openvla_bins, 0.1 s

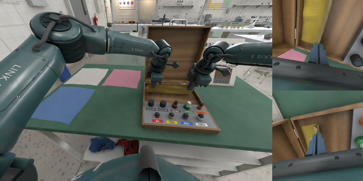R 296 -17 499, 3 59 80, -7 80 -59, 2. L 98 -31 515, 1 58 81, -10 81 -58, 2. Base. Head 6 40. Camera 1182, 0 -77 -64

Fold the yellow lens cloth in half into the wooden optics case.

128 130 128 128 127 129 10 128 130 128 128 128 128 12 128 128 128 128 128
